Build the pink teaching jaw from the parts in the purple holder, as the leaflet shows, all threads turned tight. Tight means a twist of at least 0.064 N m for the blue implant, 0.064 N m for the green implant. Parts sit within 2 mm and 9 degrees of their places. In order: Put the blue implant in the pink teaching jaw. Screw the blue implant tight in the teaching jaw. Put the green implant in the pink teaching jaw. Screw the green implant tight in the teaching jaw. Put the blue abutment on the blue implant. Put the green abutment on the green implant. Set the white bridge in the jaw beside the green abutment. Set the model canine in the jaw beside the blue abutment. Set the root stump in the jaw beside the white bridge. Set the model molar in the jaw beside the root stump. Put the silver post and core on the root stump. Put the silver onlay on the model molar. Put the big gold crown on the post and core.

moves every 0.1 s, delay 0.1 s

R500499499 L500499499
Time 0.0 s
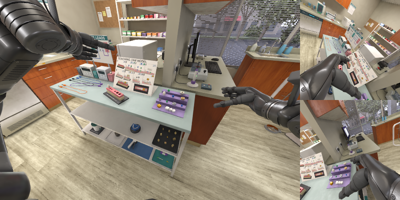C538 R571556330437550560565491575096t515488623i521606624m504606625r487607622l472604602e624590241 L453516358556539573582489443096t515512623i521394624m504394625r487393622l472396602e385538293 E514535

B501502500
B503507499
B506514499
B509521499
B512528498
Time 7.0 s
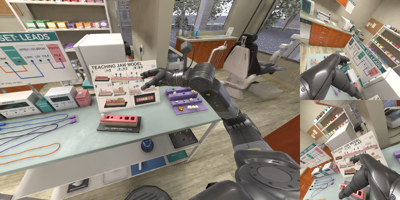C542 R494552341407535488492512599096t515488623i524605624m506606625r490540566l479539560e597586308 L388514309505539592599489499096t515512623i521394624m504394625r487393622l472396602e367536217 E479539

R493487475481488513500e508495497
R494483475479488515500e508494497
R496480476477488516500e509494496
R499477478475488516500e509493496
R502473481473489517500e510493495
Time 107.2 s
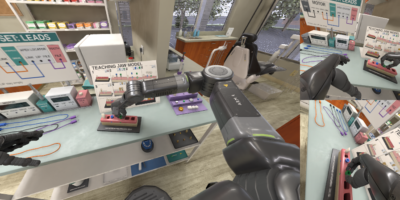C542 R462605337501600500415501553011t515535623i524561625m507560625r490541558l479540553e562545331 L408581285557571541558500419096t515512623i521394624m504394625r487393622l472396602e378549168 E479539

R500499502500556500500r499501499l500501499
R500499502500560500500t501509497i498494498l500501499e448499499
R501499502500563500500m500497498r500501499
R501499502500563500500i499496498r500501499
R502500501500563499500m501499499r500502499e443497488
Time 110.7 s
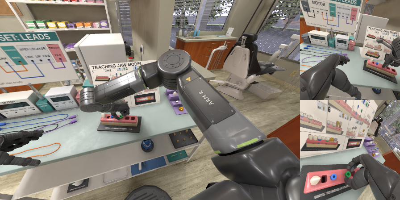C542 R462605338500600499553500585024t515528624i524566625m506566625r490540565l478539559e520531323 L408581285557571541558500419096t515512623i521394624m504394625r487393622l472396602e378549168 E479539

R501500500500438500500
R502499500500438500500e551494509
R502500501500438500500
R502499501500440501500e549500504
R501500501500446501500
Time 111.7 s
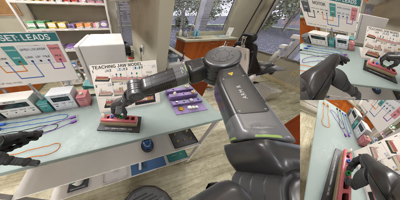C542 R462605337501600500405501532024t515528624i524566625m506566625r490540566l478539560e558530329 L408581285557571541558500419096t515512623i521394624m504394625r487393622l472396602e378549168 E479539

R501499502500464501500e507541507
R501500501500462500500e503553507
R502500501499460501500e495558505
R501500501500454500500e479551503
R501500500500447500500
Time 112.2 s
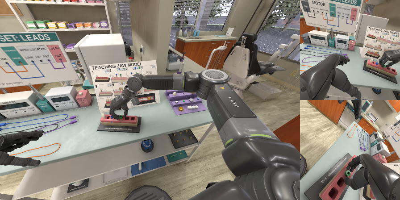C542 R462605338500600500404500471024t515528624i524566625m506566625r490540566l478539560e560549331 L408581285557571541558500419096t515512623i521394624m504394625r487393622l472396602e378549168 E479539

R500499499500455501500
R500498499500475501500
hold
hold
hold
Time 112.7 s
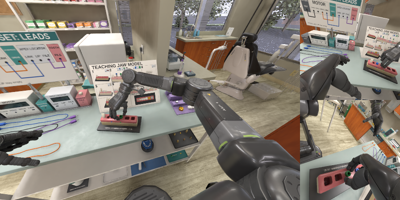C542 R462605337500600500428499430024t515528624i524566625m506566625r490540566l478539560e550558331 L408581285558571541558500419096t515512623i521394624m504394625r487393622l472396602e378549168 E479539

R501500500
R501500500t500502500i500498500m500498500
R501500500t500505500i500496500m500495500
Ri500496500
Rt500504500i500495500m500495500
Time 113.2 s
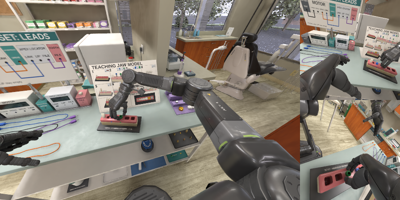C542 R462605337500600500428500430018t515530624i524563625m506563625r490540566l478539560e549558331 L408581285558571541558500419096t515512623i521394624m504394625r487393622l472396602e378549168 E479539

Rt500504500i500495500m500501500
Rt500504499i500498500m500497499
Rt501513496i499495498m499493497r500500498l501500498
Rt501515494i499494497m499491496r500500497
R501499500500503500500t501515494i499493497m499491496l501500497
R501499500500521500500t501515494i499493497m500491496r500500497l501500497
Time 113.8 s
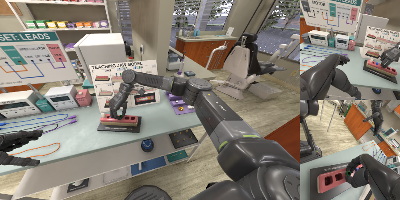C542 R462605338500600500428500430011t516535624i524560625m506561625r490540564l479539558e549558331 L408581285557571541558500419096t515512623i521394624m504394625r487393622l472396602e378549168 E479539

R501499500500540500500i498492497r500500497e532489500
R502499500500548500500t501517494l500500498e535479499
R502499500500547501500t502520492i498490496m500490495r500500497l500500498
R501499501500544501500t503525489i498487495m500487494l500500498e518470498
R501499501500542501500t503525489r500501497l500501498
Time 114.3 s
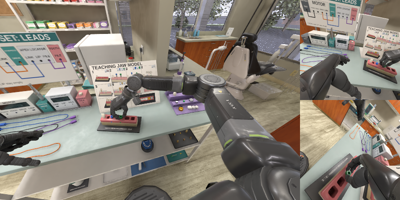C542 R462606338500600500402500480010t515536623i524560625m506561625r490540560l479539555e561552331 L408581285557571541558500419096t515512623i521394624m504394625r487393622l472396602e378549168 E479539

R501499501500540500500l500501498e503486499
R501499501500541500500
R501499501500543500500t503523490i497488496r500501499l500501498
R501499501500546500500t503522491i497489496m498487494
R501499502500550500500t503521492m498488495r499501499l500501499
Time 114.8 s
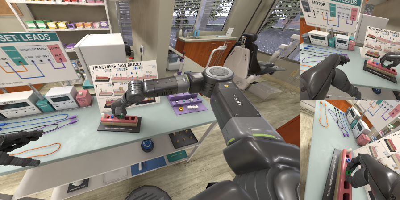C542 R462606337500600500412500547010t515536623i525559624m507561625r490541557l478541552e562545331 L408581285557571541558500419096t515512623i521394624m504394625r487393622l472396602e378549168 E479539

R501499502500555500500t502520492i497490496r499501499
R501499503500557500500t502519492m500491496e454500500
R501499503500557500500m501492496r500501499
R501499503500557500500t501519493m501493497e448502494
R502499502500557499500i497491497m500494497e448503491
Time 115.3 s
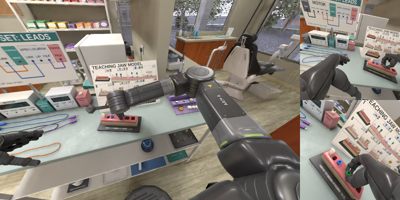C542 R462606338499600500480500598010t516535623i524559624m505558624r490542556l478542551e544546332 L408581285557571541558500419096t515512623i521394624m504394625r487393622l472396602e378549168 E479539

R502499502500557499500e449489487
R502499502499558499500i498492497e449474482
R503499502500558500500t501519493e453474480
R503499502500558500500m500495498e462500484
R503499502500557500500
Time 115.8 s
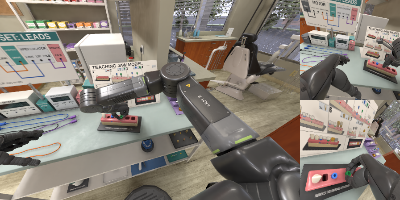C542 R462606338500600500568500573010t514534624i524558624m505559624r490543556l478542551e522540325 L408581285558571541558500419096t515512623i521394624m504394625r487393622l472396602e378549168 E479539

R504499501499556500500e473513488
R504499501499544500500t507519493i498495498m500493497e479501489
R504499499499531500500e484490490
R504500498499522500500t511519494e481476486
R503500498499521500500e477466479 Le501498498
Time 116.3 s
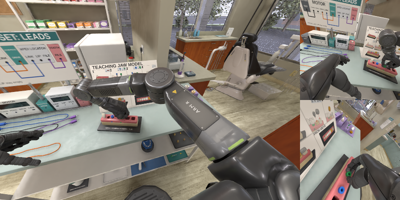C542 R462606338500600500600500504010t509534623i523556624m506560625r490543556l478542551e511543320 L409581285558571541558500419096t515512623i521394624m504394625r487393622l472396602e378549168 E479539

R503500500499521500500t512521493m500494497e476470475
R502499502500519501500m500496498e478481479
Ri499494498m500498499
Rt508512497i499496499m500499500
Rt502501500i500499500m500499500
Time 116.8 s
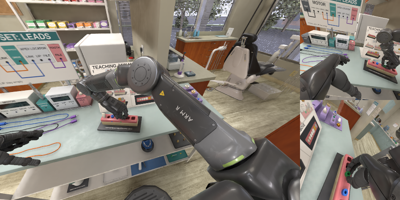C542 R462605338501600500597499476009t509534623i523558624m506557624r490543556l478542551e502531311 L409581285558571541558500419096t515512623i521394624m504394625r487393622l472396602e379548169 E479539

Rt501498500i499500500m500500499
Rt501498500i500502500m500501500
Rt502499500i500503500m500502500
Rt502499500i500504500m500503500
Rt503499500i500502500m500504500
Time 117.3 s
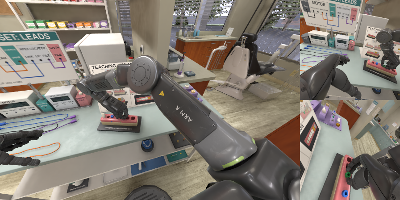C542 R463605338501600500597499475015t507529624i523559624m506558624r490543556l478542551e502531311 L408581285557571541558500419096t515512623i521394624m504394625r487393622l472396602e378548168 E479539

Rt503499500
Rm500501500
hold
R501500499500492500500i500501500m500501500r500499502l500499501
R501500499500473500500t502500500i500502501m500503501r500497503l501497503e508496506
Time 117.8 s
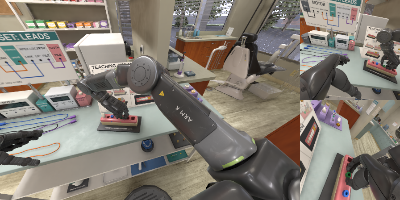C542 R462605338500600500597500475019t511528624i523562624m506562624r490543556l478542551e501531311 L408581285557571541558500419096t515512623i521394624m504394625r487393622l472396602e378548168 E479539

R502500499499454500500t503500500r500498506l501498505e521496515
R501500500499444501500i500502501e530500522
R501500500500442501500e535507525
R500500500500441501500e537509524
R500500500500449500500
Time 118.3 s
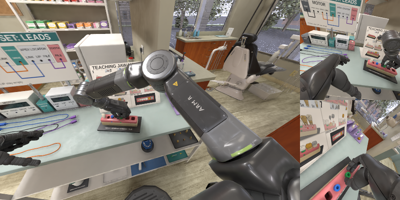C542 R463606338500600499590500543022t514527624i523564625m506564625r490540562l479539556e512530318 L408581285558571541558500419096t515512623i521394624m504394625r487393622l472396602e378548168 E479539

R500499500500469500500
Rt499501500i501500499
hold
R501500500i501500500
Rt500500501i500501501r500500502l500500502
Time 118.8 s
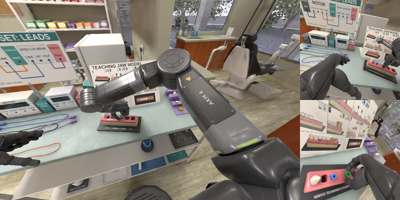C542 R462605338500600500561500579022t514528624i524564624m506564625r490540562l479539556e520530322 L408581285557571541558500419096t515512623i521394624m504394625r487393622l472396602e378548168 E479539

Rt501500501i500501501m500501501
Rt501500500i500501500r500500502
R502501500t501500500r500500502l500500502
hold
Rt501500500
hold
